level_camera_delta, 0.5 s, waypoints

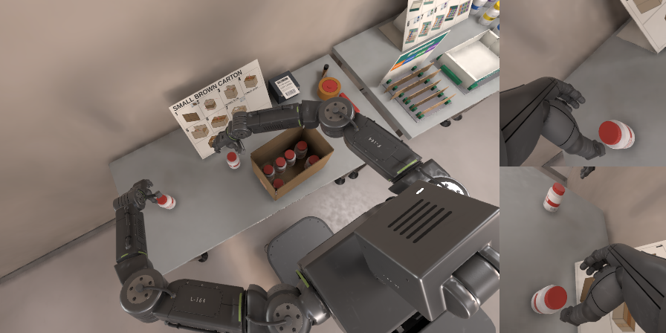R -157 877 369, 10 99 -1, -99 10 3, 62, tips 13 2 104, 18 77 105, 3 77 105, -10 77 102, -23 77 91. L -447 877 196, 5 99 -9, 47 -11 -88, 63, tips 12 -2 105, 17 -77 105, 4 -77 105, -11 -77 102, -24 -78 91. Base. Camera 1061, -7 95 32, 100 8 0

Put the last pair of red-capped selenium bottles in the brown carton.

R502594498500500500501t500500500i500500500m500500500r500500500l500501500 L500594495500500500501t500500500i500500500m500500500r500500500l500501500 B500500500
